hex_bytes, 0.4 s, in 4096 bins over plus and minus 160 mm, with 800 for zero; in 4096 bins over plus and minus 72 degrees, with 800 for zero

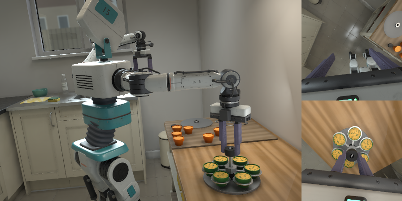R 252 397 861, 0 100 0, 73 0 -68, 39. L -66 207 1721, 0 100 0, 68 0 -73, 128. Base. Camera 1373, -2 22 98, 100 8 0

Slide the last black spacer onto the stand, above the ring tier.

7FB80A9E7800800800BB6800800800800800800000800800800
